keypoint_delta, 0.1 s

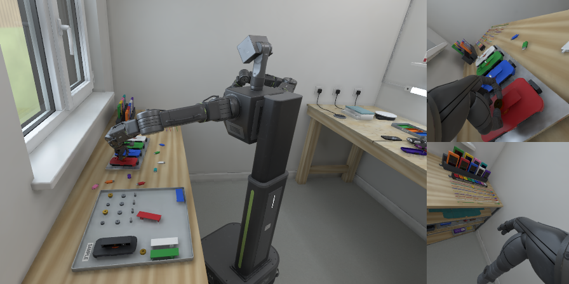R 147 442 1691, 1 100 0, -66 0 75, 81, tips 13 -11 103, 20 90 104, 5 89 105, -8 34 55, -18 33 50. L -429 679 1185, 0 100 0, 14 0 -99, 4, tips 7 -27 91, 23 -50 92, 5 -37 63, -8 -35 56, -18 -34 51. Base. Camera 1525, 3 42 91, 100 -8 0

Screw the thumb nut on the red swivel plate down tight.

R500500500496500503502500497t500500500m500500500r500500499l500500499 L500501500500500496499500505t497502500i503498500m500500500r500500500l500500499 B500500500
